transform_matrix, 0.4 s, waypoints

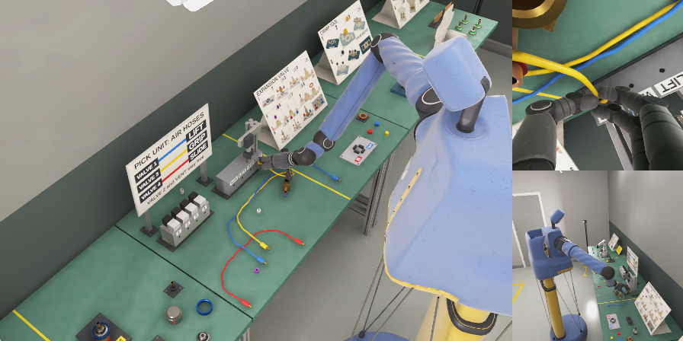R 678 -535 46, 71 -30 -63, 65 64 42, 0, tips 0 -10 159, 15 8 161, -15 0 157. Camera 312 1094 1699, 17 -68 -71, -97 -24 0
matrix: -0.276 0.646 0.712 0.678 0.708 0.638 -0.304 -0.535 -0.650 0.420 -0.633 0.046; gripper: 0.000; thumb: 0.000 -0.010 0.159; index: 0.015 0.008 0.161; middle: -0.015 0.000 0.157

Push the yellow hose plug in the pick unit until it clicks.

matrix: -0.278 0.645 0.712 0.678 0.705 0.641 -0.304 -0.535 -0.652 0.417 -0.633 0.046; gripper: 0.019; thumb: 0.000 -0.023 0.159; index: 0.015 0.022 0.160; middle: -0.015 0.020 0.160
